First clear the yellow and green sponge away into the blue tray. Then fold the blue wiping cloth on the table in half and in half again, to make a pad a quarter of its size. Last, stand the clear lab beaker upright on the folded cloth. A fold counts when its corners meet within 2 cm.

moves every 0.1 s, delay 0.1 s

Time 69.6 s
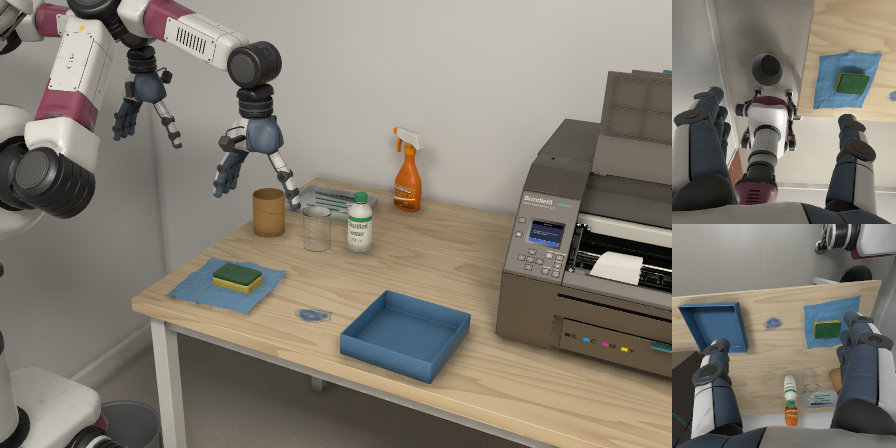C525 R467625555500600500411500546126t500425645i523574647m500574647r477574647e396548586 L399625638500600500589500454126t500576645i523426647m500426647r477426647e319567645

hold
Li500498499r500498499
Li500490495r500490495
Li500486493r500486493
Li500480489r500480489
Li500485491r500485491
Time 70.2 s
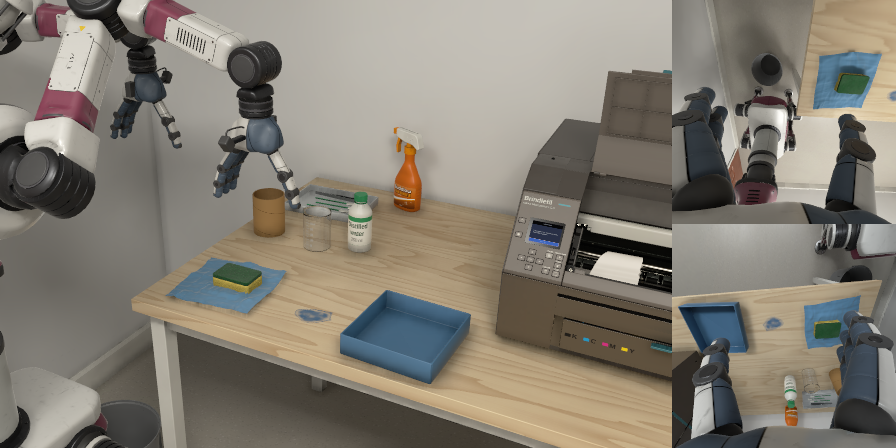C525 R467625555500600500411500546126t500425645i523574647m500574647r477574647e396548586 L399625638500600500589500454126t500576645i523416642m500426647r477416642e319567645

Li500487491r500487491
Li500491492r500491492
hold
Rt500501500i500499500m500499500r500499500 Lt500499500i500496497m500501500r500496497
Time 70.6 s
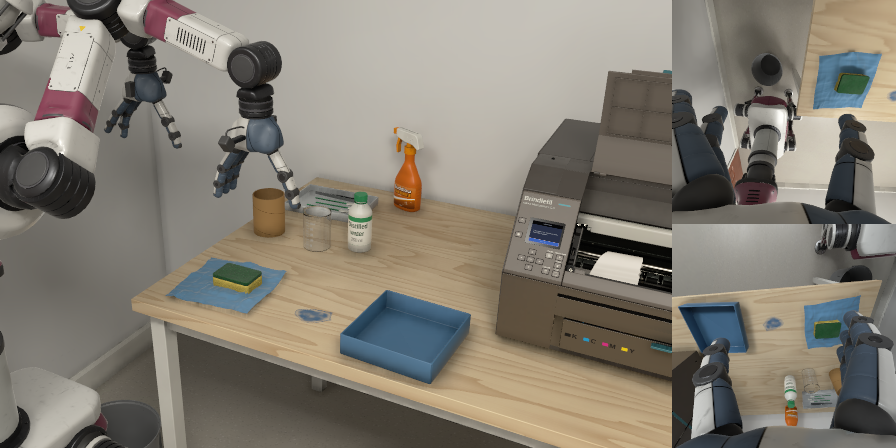C525 R467625555500600500411500546126t500425645i523574647m500574647r477574647e396548586 L399625638500600500589500454126t500576645i523400631m500426647r477400631e319567645

R500501501500499500500t500509500i500491500m500491500r500491500 L500501500500499500500t500491500m500509500
R499504503500497500500t500512500i500488500m500488500r500488500e498496496 L500503499500497500500t500488500m500512500
R497508508500493500500t500511500i500489500m500489500r500489500e495492492 L499507497500492500500t500489500m500511500
R495512512500489500500t500509499i500490499m500490499r500490499e494490490 L499510496500488500500t500491499m500511499
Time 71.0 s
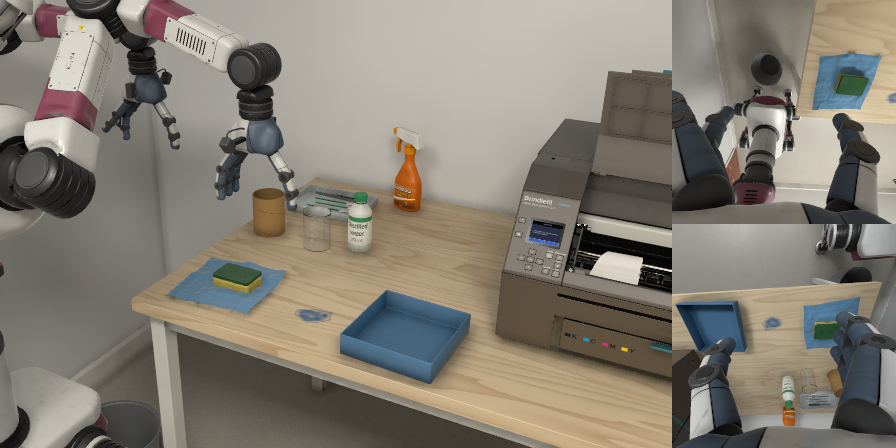C525 R467626556500600500410500543112t500434646i523564647m500564647r477564647e396547585 L399626638500600500591500458113t500567646i523397629m500436647r477397629e319567645

R494516515500486500500t500507499i500489499m500489499r500489499e494490490 L499513496500485500500t500492500m500511500
R494519518500484500500t500506500i500496500m500496500r500496500e495493492 L499515495500483500500t500493500m500511500
R494520519500483500500t500506500i500495500m500495500r500495500 L499516494500482500500t500494500m500512500
R493520519500483500500t500502500i500499500m500499500r500499500e497498498 L499515495500481500500t500493500m500512500
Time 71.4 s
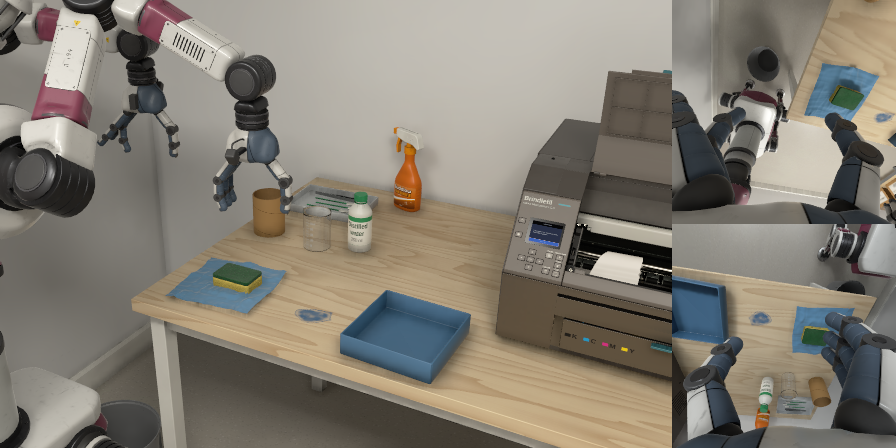C525 R464633563500600499403500523095t500441645i523554647m500554647r477554647e394543581 L398632635500600500598500479092t500558646i523397629m500449647r477397629e320567645

R493519519501483500500t500502501i500494500m500494500r500494500e499497497 L499515495500481500500t500493499m500512500
R493519519501483500500t500501500i500498500m500498500r500498500e500498498 L498515494500482500500t500492499m500512500
R494520519500483500500t500503499i500499500m500499500r500499500 L499516494500482500500t500491500m500512500
R494520520500482500500t500510500i500496500m500496500r500496500 L499516495500482500500t500491500m500512500
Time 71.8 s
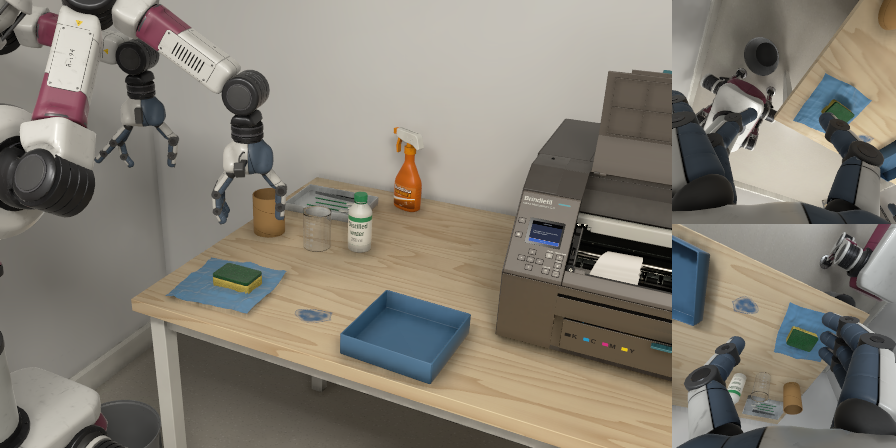C525 R461642571500600500400500497089t500444646i523550647m500550647r477550647e393543581 L398639633500600500600500507070t500551645i523397629m500463647r477397629e320567645

R493520519501482500500t500503499i500501500m500501500r500501500 L499515495500482500500t500490500m500511500
R493520518501483500500i500501500m500501500r500501500e505500499 L499514494500482500500t500491500m500505500
R494520518500483500500e507499498 L499515494500482500500t500489500m500504500
R494519519500483500500t500499500e508501499 L499516495500482500500t500488500
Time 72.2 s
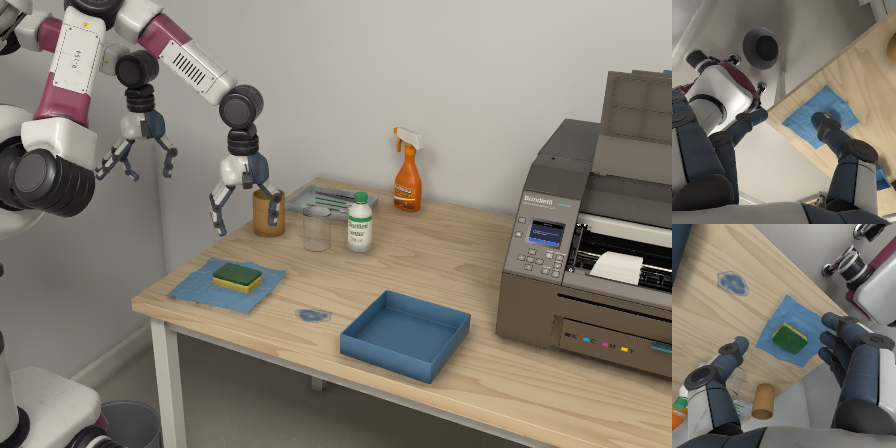C525 R458650579500600500404500471085t500448645i523550647m500550647r477550647e394544582 L398645631500600500594500534050t500541645i523397629m500473647r477397629e322567644

R493519519500483500500 L499516495500481500500t500488500
R493520519501483500500 L498516494500481500500t500498500m500506499
R494520520501483500500 L499515494500482500500t500491498i500502502m500516495r500502502
R494520519500483500500 L499515495500482500500t500497499i500500499m500503499r500500499
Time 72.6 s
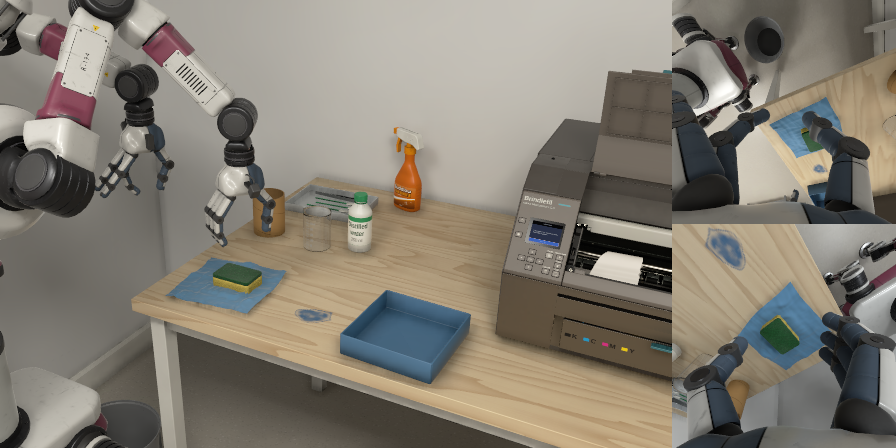C525 R455659587500600500415500448086t500447645i523551647m500551647r477551647e397545583 L397652628500600500581500559036t500531645i523397629m500477646r477397629e324567642

R493520519500482500500 L499515495500482500500t500489498i500502502m500508498r500502502
R493520519501482500500 L498516495500482499500t500499501i500498498m500491503r500498498
R493520519501483500500 L499515494500482499500t500500501m500492502
R494519519500483500500 L499515494500482500500i500497497r500497497
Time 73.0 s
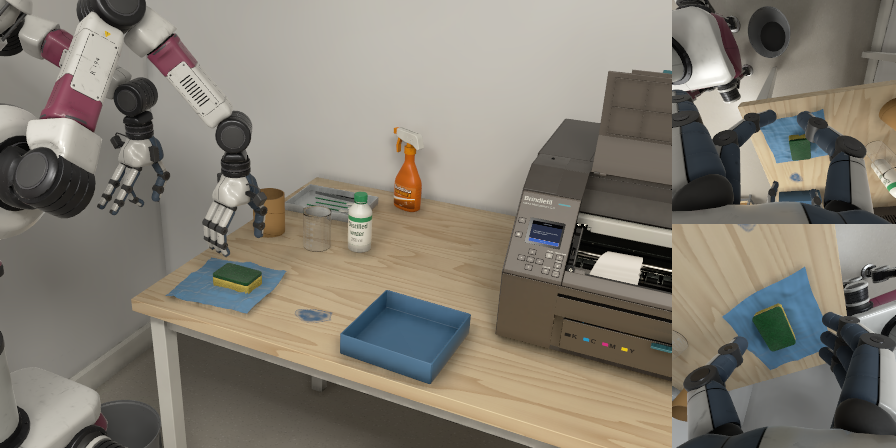C525 R452668595500600500431500427086t500447645i523551647m500551647r477551647e401548586 L397659626500600500562499578026t500525644i523400631m500481646r477400631e326567640

R494519518500484500500 L499515495499483500500
R495517517501485500500 L499514496499484500500i500497497r500497497
R495513512501489500500 L499511496500487500500
R497508508500493500500 L499507497500491500500
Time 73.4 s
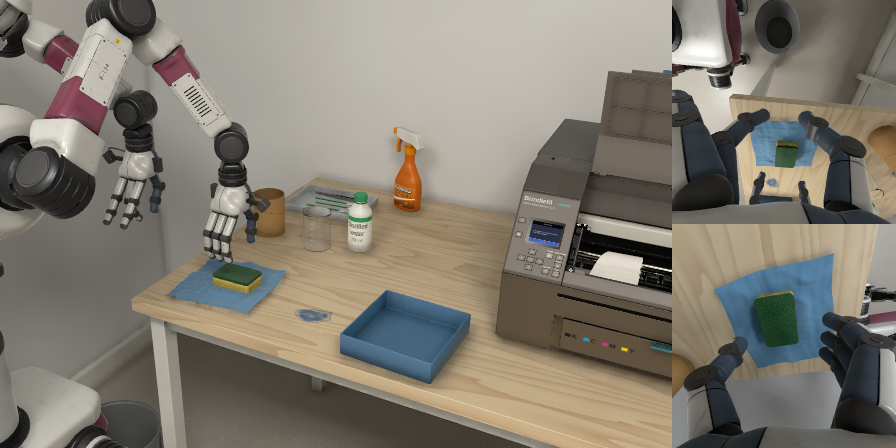C525 R449675602500600500450500414086t500447645i523551647m500551647r477551647e404553589 L396665624500600500541500591033t500526645i523400631m500475646r477400631e328567639

R498505504500496500500 L500503498500496500500
R499502502
hold
L500500500500500500500
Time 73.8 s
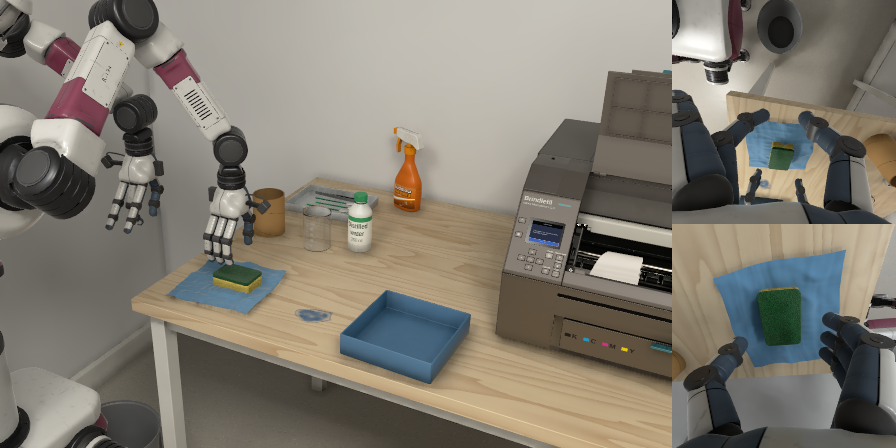C525 R448677604500600500454500411086t500447645i523551647m500551647r477551647e404554590 L396666623500600500536500593033t500526645i523400631m500475647r477400631e330567637

hold
R501503500
R501508500
R501515500
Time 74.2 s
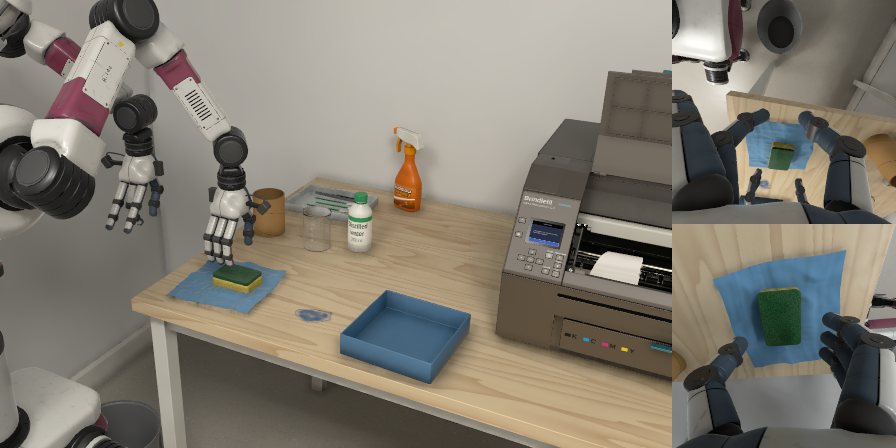C525 R448678604500600500454500411086t500447645i523551647m500551647r477551647e405554590 L396666623500600500536500593033t500526645i523400631m500475647r477400631e330567638

R501523500
R502529500e521516505
R502530501e522518505
R502525500e518515503
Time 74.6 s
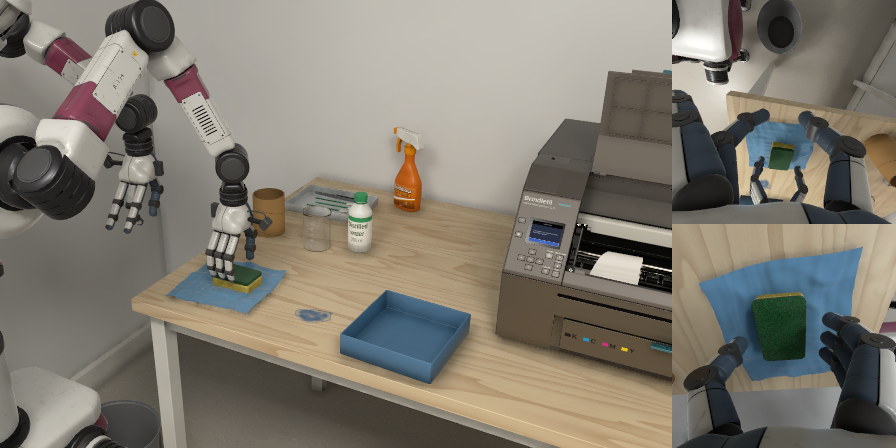C525 R449688604500600500454500411086t500447645i523551647m500551647r477551647e411560593 L396666623500600500536500593033t500526645i523400631m500475647r477400631e330567638

R500517500
R500509500
R500503500
hold
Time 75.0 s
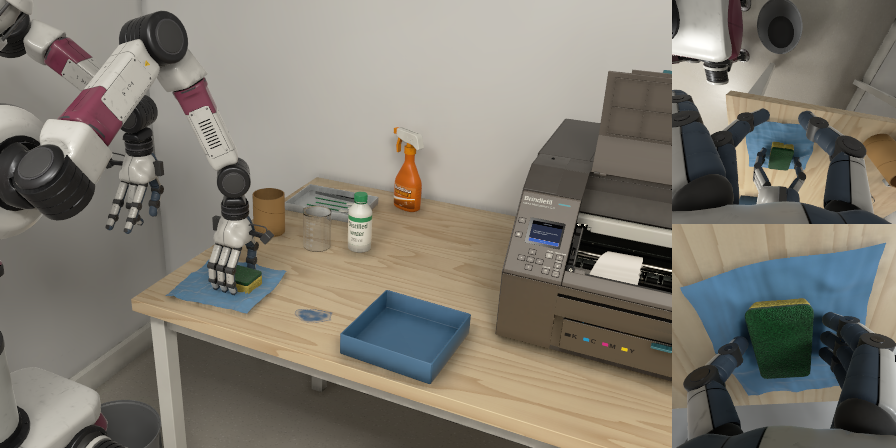C525 R449695604500600500454500411086t500447645i523551647m500551647r477551647e416565594 L396666623500600500536500593033t500526645i523400631m500475647r477400631e330567637

R500500500
Rt500502500i500499500m500499500r500499500
Rt500510500i500491500m500491500r500491500
Rt500513500i500488500m500488500r500488500
Ri500488500m500488500r500488500
Ri500488500m500488500r500488500
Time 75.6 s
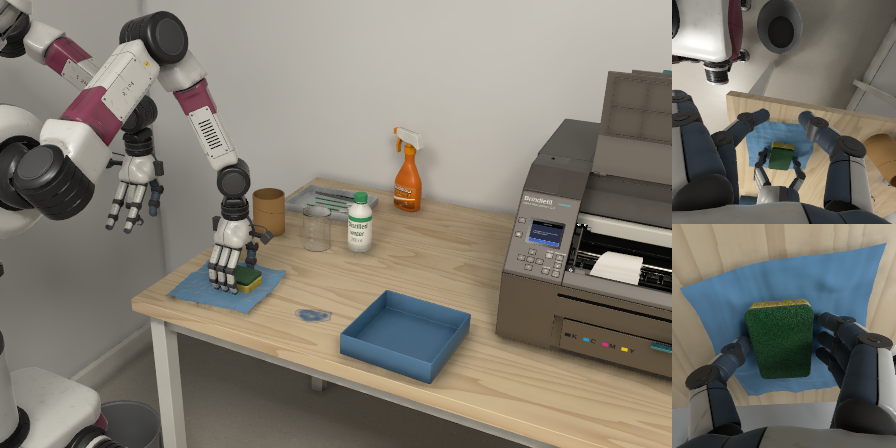C525 R449695604500600500454500411073t500454645i523544647m500544647r477544647e416565594 L396666623500600500536500593033t500526645i523400631m500475647r477400631e330567637

Rt500504500i500495500m500495500r500495500
Ri500495500m500495500r500495500
Rt500504500i500496500m500496500r500496500
Rt500505500
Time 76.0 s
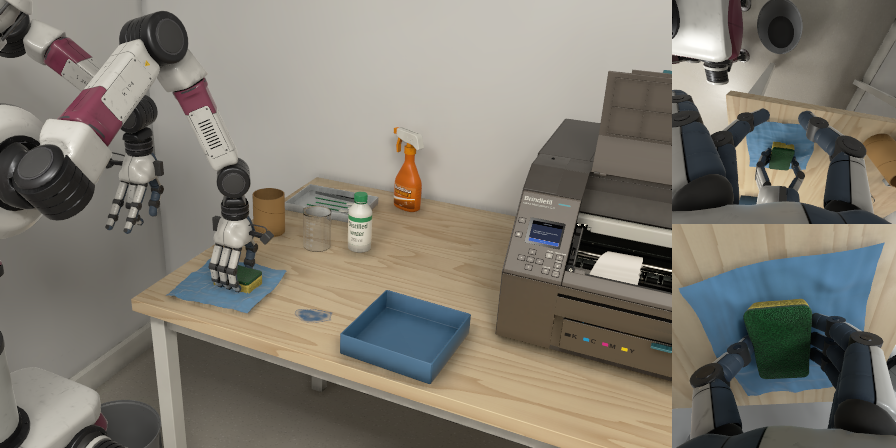C525 R449695604500600500454500411059t500458645i523536647m500536647r477536647e416565594 L396666623500600500536500593033t500526645i523400631m500475647r477400631e330567637

hold
Rt500505500
Rt500505500
hold
Rt500505500
Rt500501500i500499500m500499500r500499500
Rt500504499i500497499m500497499r500498499
Rt500508498i500496499m500496499r500496499
Rt500510498i500494499m500494499r500494499
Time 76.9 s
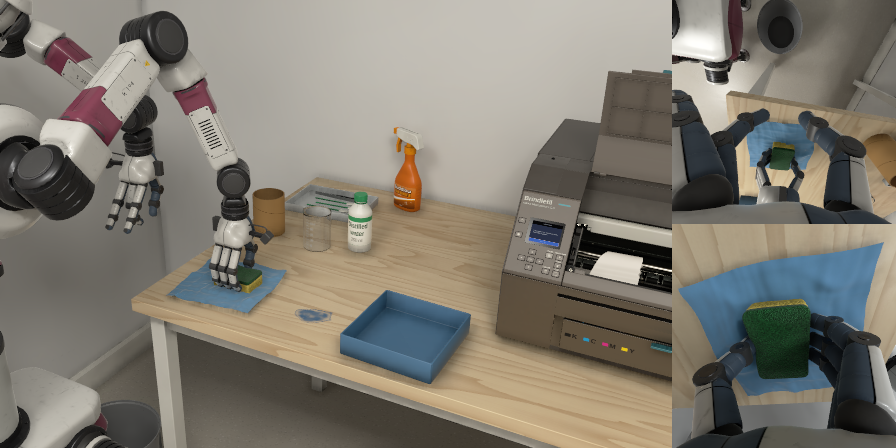C525 R449695604500600500454500411055t500461645i523534647m500534647r477534647e416565594 L396666623500600500536500593033t500526645i523400631m500475647r477400631e330567637

hold
Rt500509499
Rt500509499i500495500m500495500r500495500
Rt500508499
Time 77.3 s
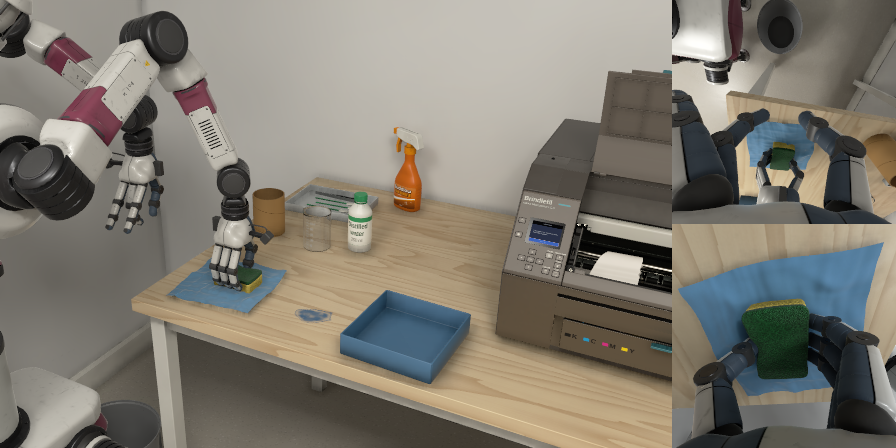C525 R449695604500600500454500411048t500465644i523531646m500531646r477531646e416565594 L396666623500600500536500593033t500526645i523400631m500475647r477400631e330567637

hold
Rt500504500
R500496500t500503500m500497500r500498500
R500490500t500502500i500497500m500498500
R501478500500502500500t500502500i500498500
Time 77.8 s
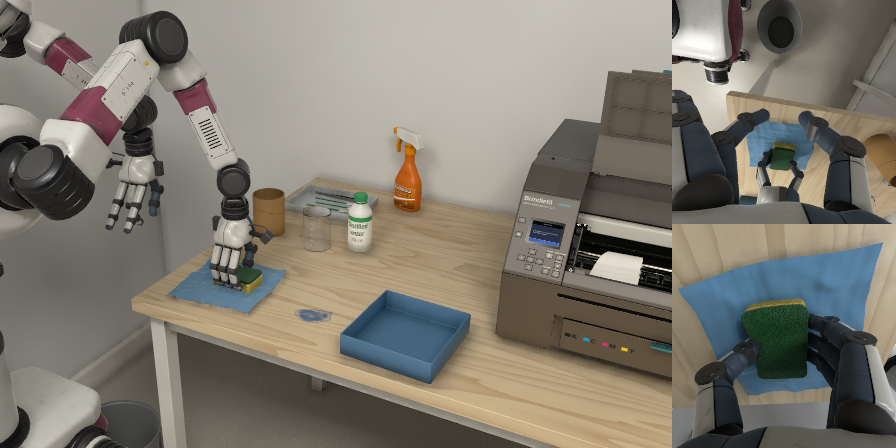C525 R449694604500600500454500411047t500465645i523530647m500530647r477530647e416564594 L396666623500600500536500593033t500526645i523400631m500475647r477400631e330567637

R502466499500503500500
R509462494500504500500r500498500
R519465486500505500500t500503499
R531475479500506500500m500498499
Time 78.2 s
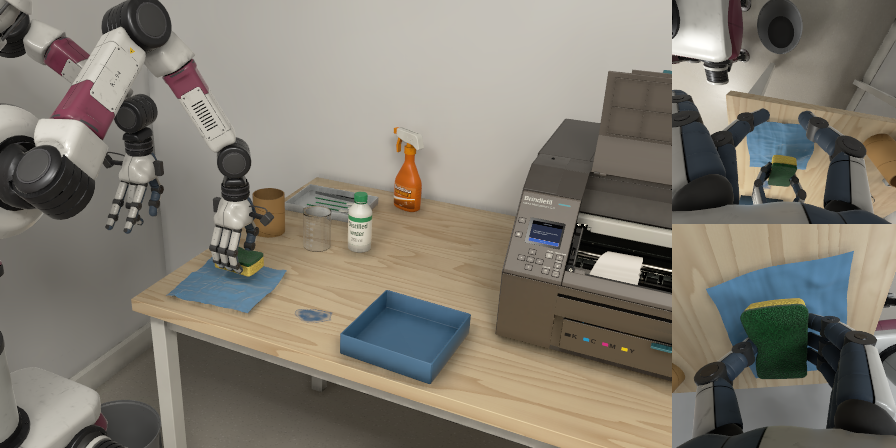C525 R451682603500600500451500413049t500464645i523531647m500530647r477530647e409557591 L396666623500600500536500593033t500526645i523400631m500475647r477400631e330567637

R540487473499505500500i500498499r500498499e525497485
R545497470499505500500t500503500e534503485 L500500500
R546500469500505500500t500505500
R546500469500505500500t500507499i500496499m500497499r500497499
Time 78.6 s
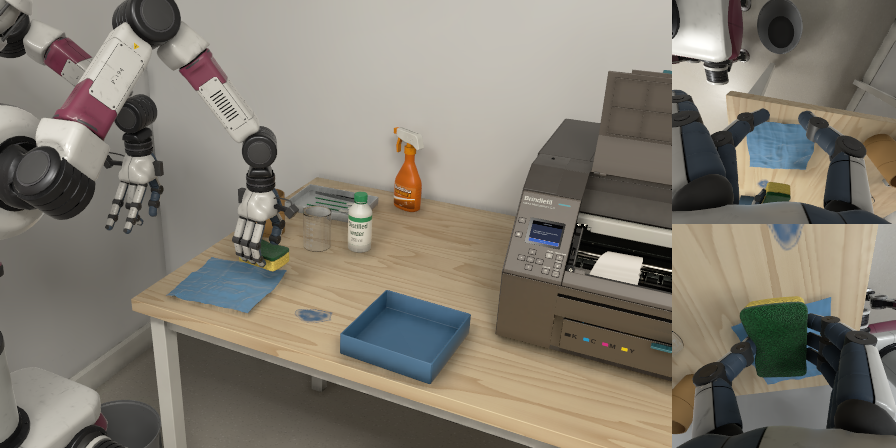C525 R467675593500600500444500417050t500463645i523531647m500531647r477530647e418554585 L396666623500600500536500593033t500526645i523400631m500475647r477400631e330567638

R545500469500504500500t500509499m500496500r500496500
R546501469500504499500t500510498i500495499
R546501469500505499500t500508499
R545500469499505499500t500506499i500497500e531515482
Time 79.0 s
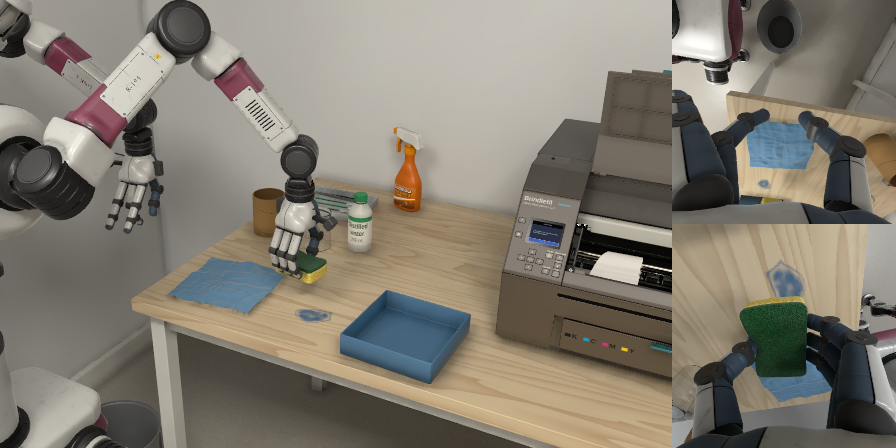C525 R487675581499600500438500421047t500465645i523530646m500530647r477530647e433559579 L396666623500600500536500593033t500526645i523400631m500475647r477400631e330567638

R545500470499505499500t500504499m500498499r500498499
R546500469500505499500t500503500i500498500e527522486
R546500469500505500500t500502500i500498500e526527489 Le502498497
R545500470500504500500m500498500r500499500e526526484
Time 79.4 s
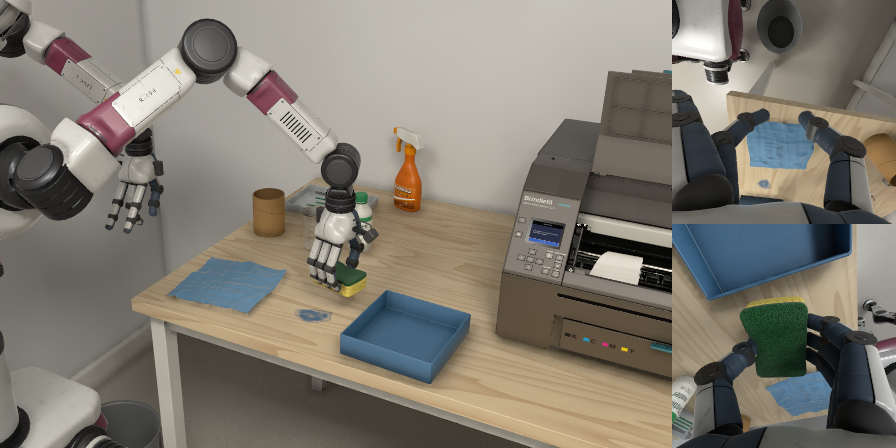C525 R507675568500600500433500426047t500465645i523530647m500530647r477529647e446567573 L396666623500600500536500593033t500526645i523400631m500475647r477400631e330567638

R545500470500504499500i500498500e528526477
R544503470500505499500t500503500m500499500e528529473
R542508471500505499500m500498500
R534516476500504499500
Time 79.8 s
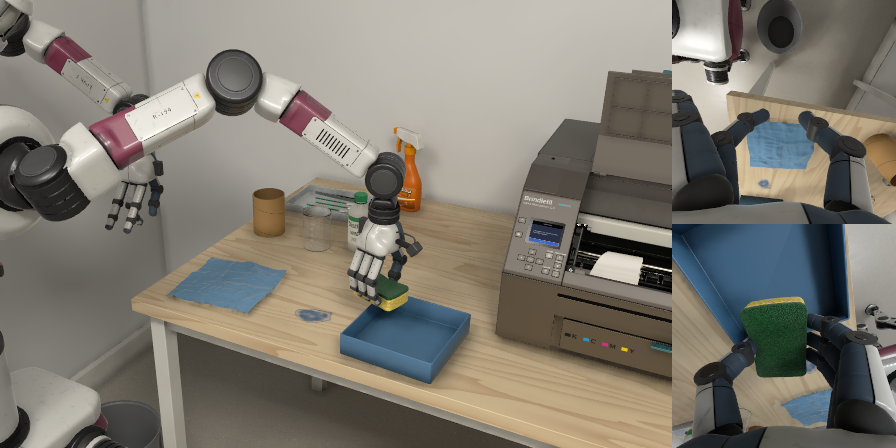C525 R527675556499600500428499431049t500463645i523531647m500531647r477530647e458579564 L396666623500600500536500593033t500526645i523400631m500475647r477400631e330566637

R523524485t500504499
R513529493500501499500t500505499
R505532498m500497499r500497499
R501529499t500506499i500497499
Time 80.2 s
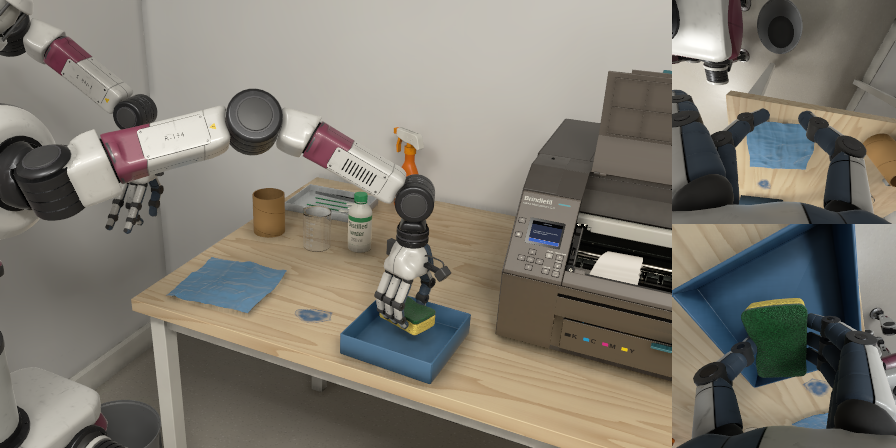C525 R538684549499600499425499434050t500463645i523531647m500531647r477530647e466594556 L396666623500600500536500593033t500526645i523400631m500475647r477400631e330566637

R500522500
R500513501r500498500
R500505500
R500501500
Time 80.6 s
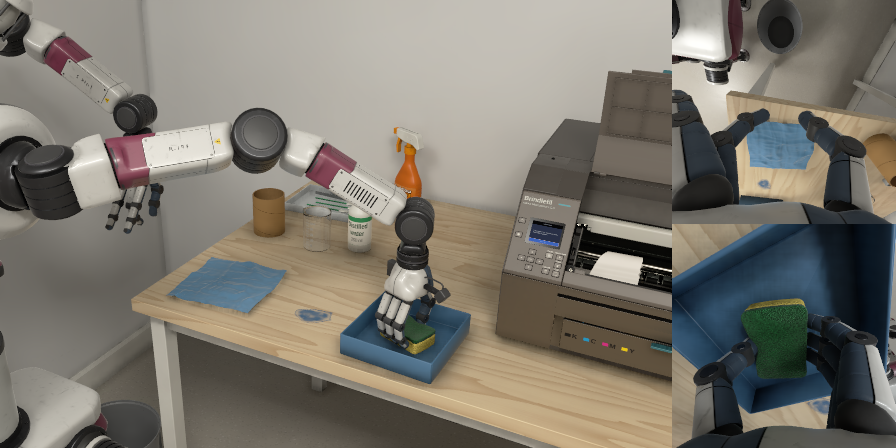C525 R538694549500600500425499434049t500464645i523530647m500530647r477530646e467601556 L396666623500600500536500593033t500526645i523400631m500475647r477400631e330566637

Rt500504500
hold
Rt500503500i500499500m500499500r500499500
Rt500497500i500506500m500506500r500506500
Rt500492500i500512500m500513500r500513500
Rt500491500i500513500m500513500r500513500
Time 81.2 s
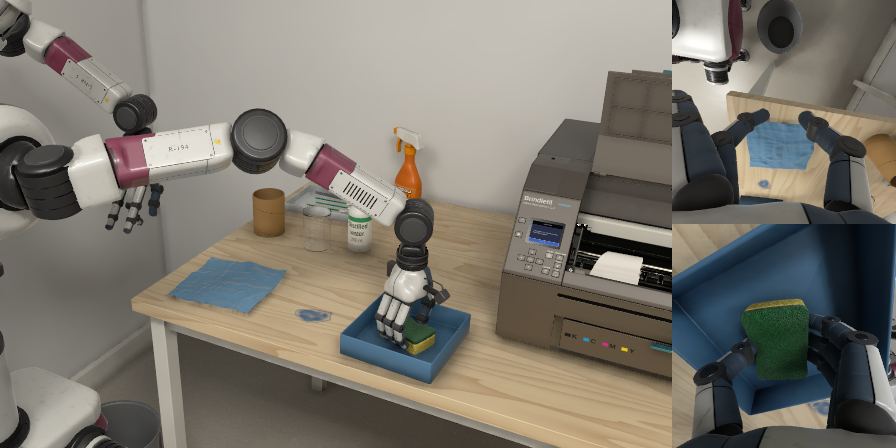C525 R538694549500600500425500434052t500462645i523532647m500532647r477532647e467601556 L396666623500600500536500593033t500526645i523400631m500475647r477400631e330566637

Rt500492500i500511500m500511500r500511500
Ri500505500m500505500r500505500
Rt500498500
hold
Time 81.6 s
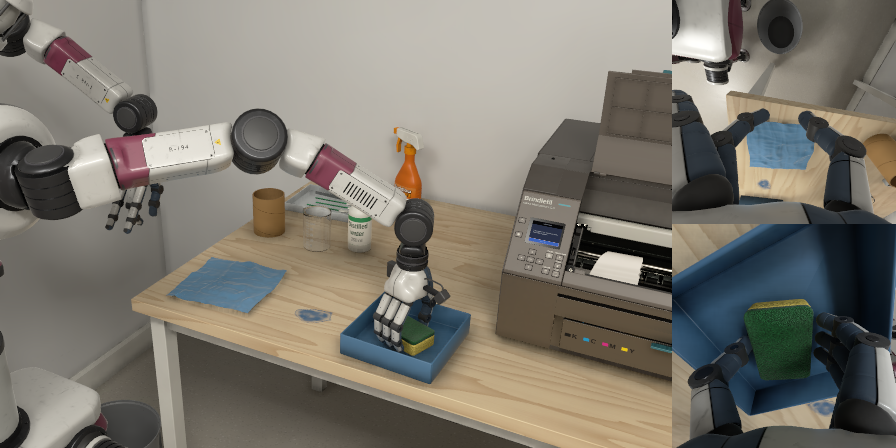C525 R538694549500600500425500434074t500453645i523545647m500545647r477545647e467601556 L396666623500600500536500593033t500526645i523400631m500475647r477400631e330566637

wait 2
R500496500
R500489500
R500478500
R500467500
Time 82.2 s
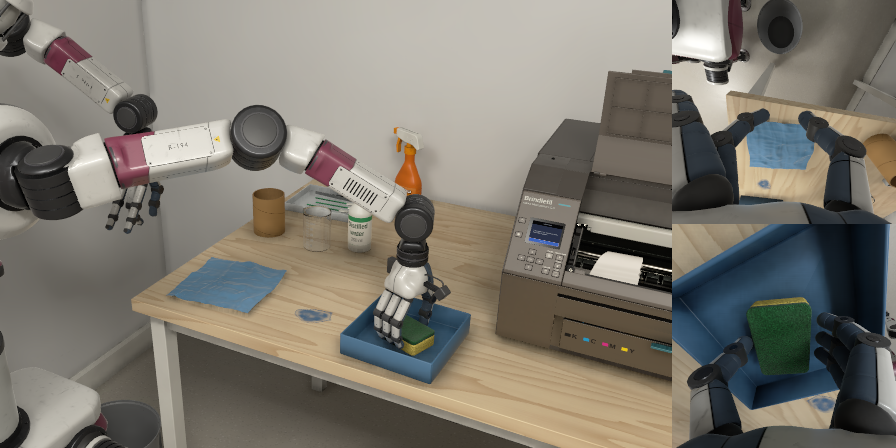C525 R538691549500600500425500434074t500453645i523545647m500545647r477545647e467599556 L396666623500600500536500593033t500526645i523400631m500475647r477400631e330566637

R500466500
R500475500e496482498
R500487500
hold
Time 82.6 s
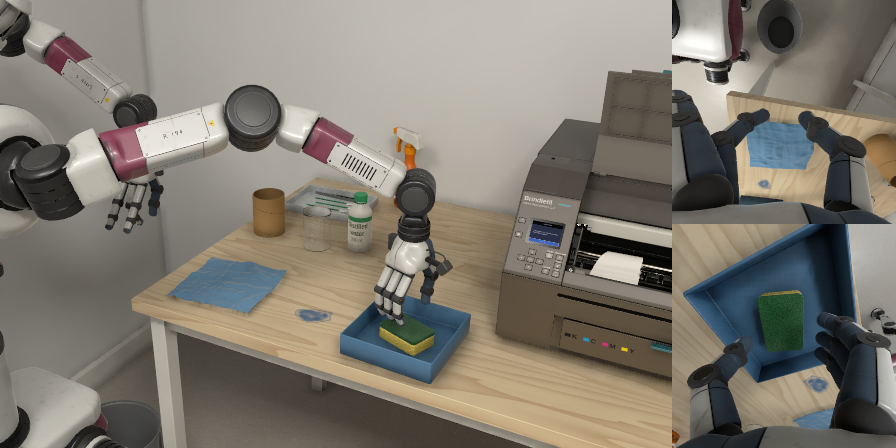C525 R539679549500600500425500434074t500453645i523545647m500545647r477545647e465591556 L396666623500600500536500593033t500526645i523400631m500475647r477400631e330566637

R500499500
hold
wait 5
Rt500497501i500506500m500503501r500506500
Rt500488502i500523499m500511502r500523499
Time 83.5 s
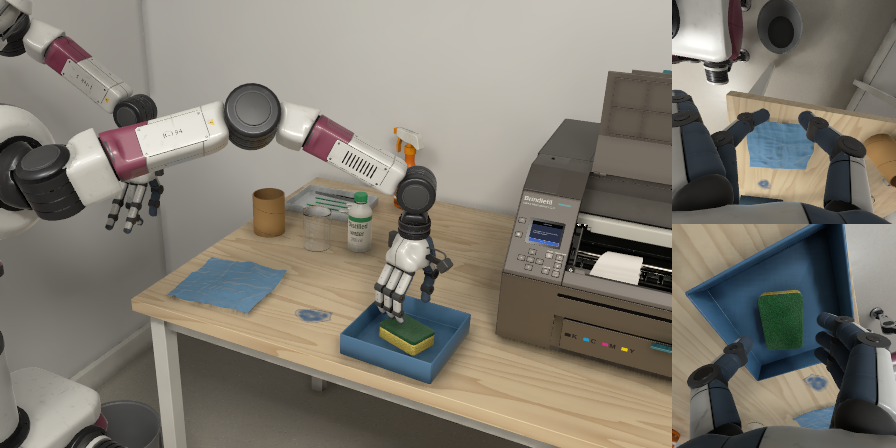C525 R538678549500600500425500434074t500453645i523545647m500545647r477545647e465590556 L396666623500600500536500593033t500526645i523400631m500475647r477400631e330566637

Rt500479501i500539495m500521501r500535496
Rt500475499i500544488m500524499r500540490
Rt500484499i500532486m500518498r500533486
Rt500491499i500517489m500510498r500522487
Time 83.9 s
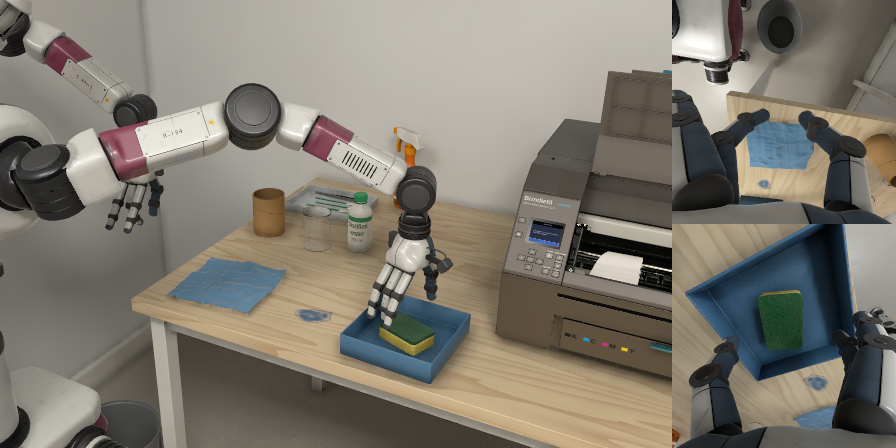C525 R538678549500600500425500434118t500432647i523588641m500568648r477583642e465590556 L396666623500600500536500593033t500526645i523400631m500475647r477400631e330566637

Rt500493498i500510491r500514490
Rt500496499i500509492
Rt500500499i500508493m500498500r500505496
R498500501t500511500m500489500
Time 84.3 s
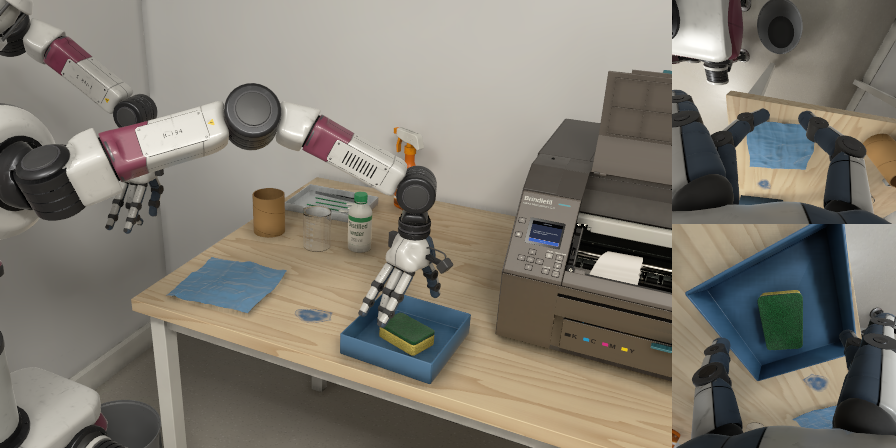C525 R538678549500600500425500434126t500424645i523598633m500574647r477601630e465590556 L396666623500600500536500593033t500526645i523400631m500475647r477400631e330566637

R495500503500499500500m500488500r500501499 L501501499
R490500507500498500500t500511499m500489499 L502502499500500499500
R485501511500497500500t500508499m500489499 L504502499
R480502515500496500500t500507500m500489500 L505503498499500498500
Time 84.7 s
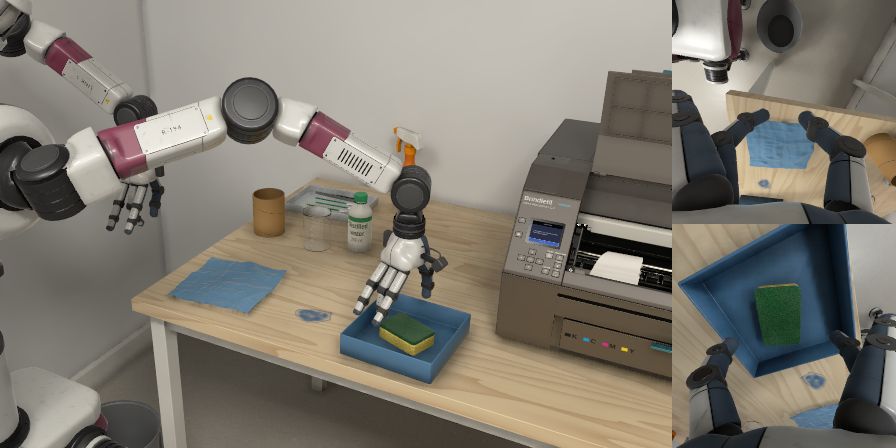C525 R535678551500600500426500432105t500437645i523599632m500560647r477602629e464588558 L397667623501600500536500593033t500526645i523400631m500475647r477400631e330567637

R475502518500495500500t500506500m500487500 L506504497499500498500
R471502521500495500500t500506500m500487501 L507505497499500497500
R470502522500495500500t500507499m500488500 L509505496499500497500
R470502521500494501500t500508499m500488500 L511507496498500497500
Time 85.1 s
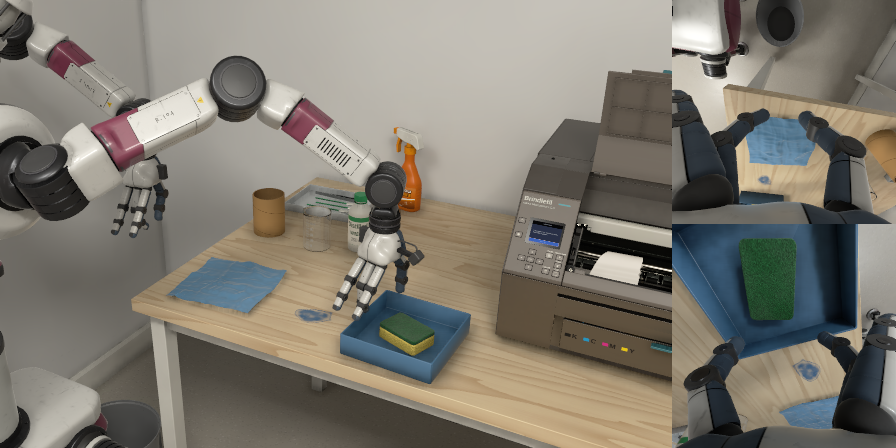C525 R524679558501600500431501427084t500444645i523599632m500545647r477603629e458580565 L400669622504600499536500593033t500526645i523400631m500475647r477400631e331568637

R470502521500494501500t500509500m500488500e485483512 L512508495498500496500
R470502522500494500500t500509500m500488500 L513509494498500495500
R470502522500494500500t500510500m500488500 L513508494498499495500
R470502521500494501500t500510500m500495500 L514509494498499495500
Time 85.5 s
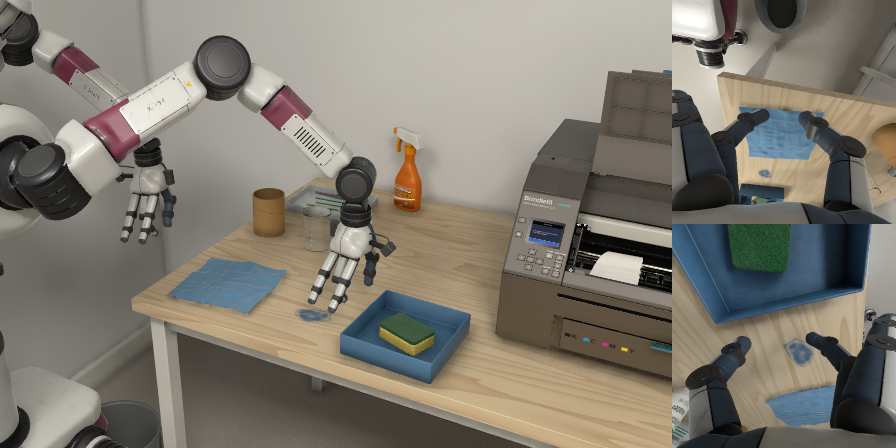C525 R511680567501600500438501421061t500453645i523599632m500532647r477603629e450572571 L405672620510599496536500593033t500526645i523400631m500475647r477400631e334571637

R471502521500495501500t500509500m500495500 L515509494498500495500
R470502522500495501500t500511500 L514509493498500495500
R469502521500494500500t500512500 L514509494498500495500
R470502522500494500500t500512500 L514509495498500495500
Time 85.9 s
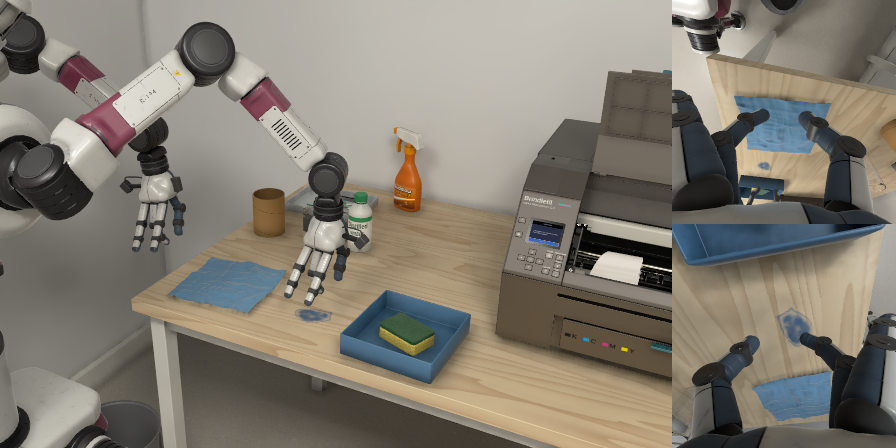C525 R497681576500600500445500417045t500463645i523599632m500526647r477603629e442567578 L412676617517598493535500594033t500526645i523400631m500475647r477400631e336575637

R470502521500494501500t500504499i500503498m500492498r500499501 L515509494498500495500e505513502
R470503521500494501500t500502500i500503497m500499500r500501500 L514509494499500495500e505516504
R470503522500494500500t500503500i500504497m500501500e483492509 L513509494499500496500e504514503
R470502522500495500500i500502498 L511507495498500496500e503512503
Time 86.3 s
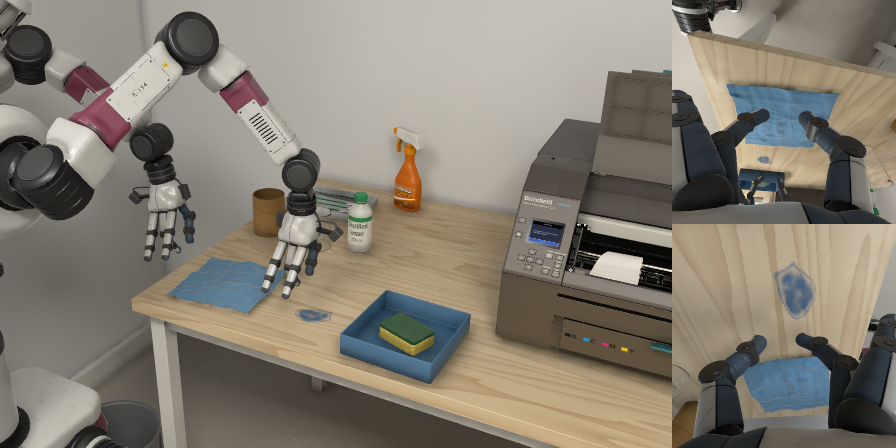C525 R484682584500600500453500412034t500470645i523601631m500522646r477603629e434564582 L418680615523597491535500594033t500526645i523400631m500475647r477400631e339581638

R470501521500495501500 L510506495498500496500e502511503
R471501521500494501500 L509505496499500497500e501511503
R472502520500494500500i500502498 L508505497499500497500e501511503
R475503517500496500500 L506504498e500510504
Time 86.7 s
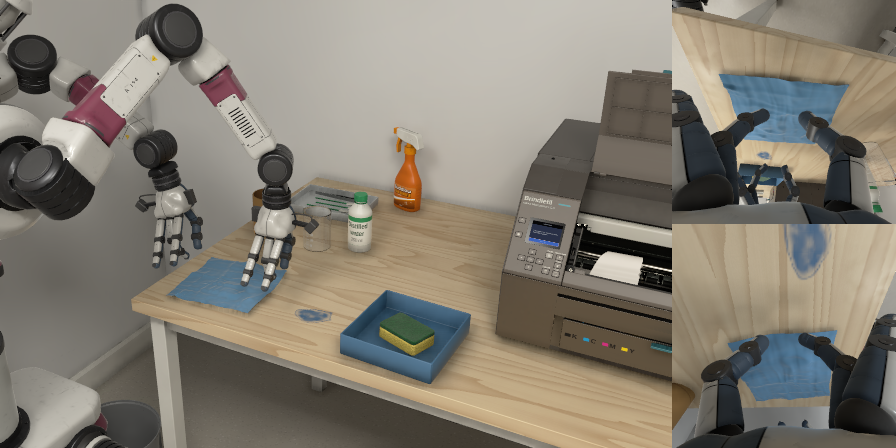C525 R471683593500600500460500408034t500473645i523600631m500525646r477602630e425561586 L423682613528595489535500594033t500526645i523400631m500475647r477400631e340586639

R480502514500497500500 L504503498500500498500e500509504
R486501510500497501500 L503503498e499508504
R491500507 L502501499e499507503
Ri500503497 Le499504502
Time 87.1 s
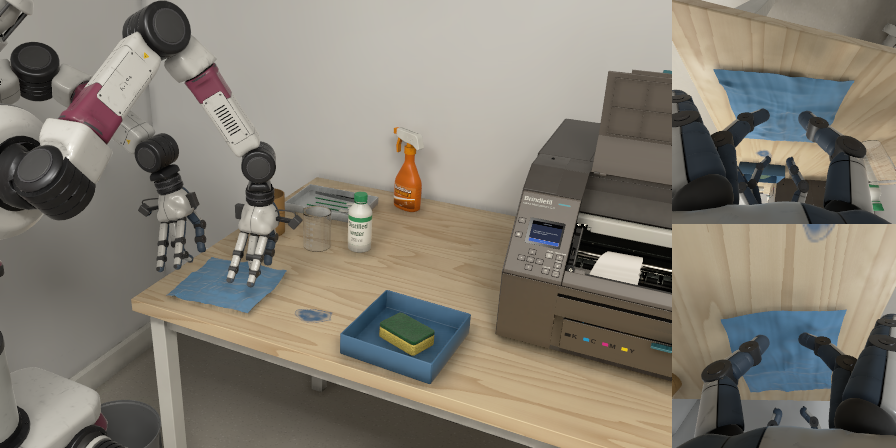C525 R463684598500600499465500407034t500473645i523600631m500525646r477602630e419560589 L424684613530595489535500594033t500526645i523400631m500475647r477400631e340591640

L501500500
R500501500 L501501500499500500500
hold
hold
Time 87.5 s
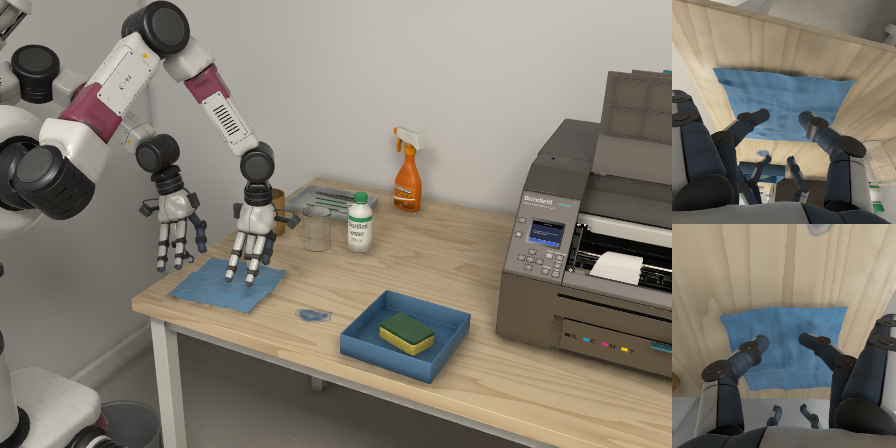C525 R463684598500600500465500406034t500473645i523600631m500525646r477602630e418560590 L425684613530595488535500594033t500526645i523400631m500475647r477400631e340592641

R500505499 L500505500
R500512499 L500512499
R500521498 L500520499e503514501
R500524498 L499524499501501499500e502521503
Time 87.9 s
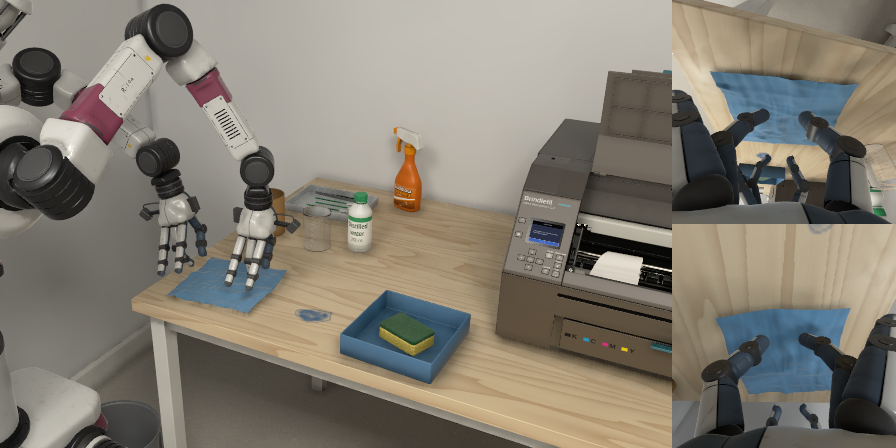C525 R462687598500600500465499406034t500473645i523600631m500525646r477602630e420561590 L425687612530595488535500594033t500526645i523400631m500475647r477400631e340594641

R500521498500501500500 L500521499
R500515499 L500515499
R500509499 L499508499
R500503500 L500503500
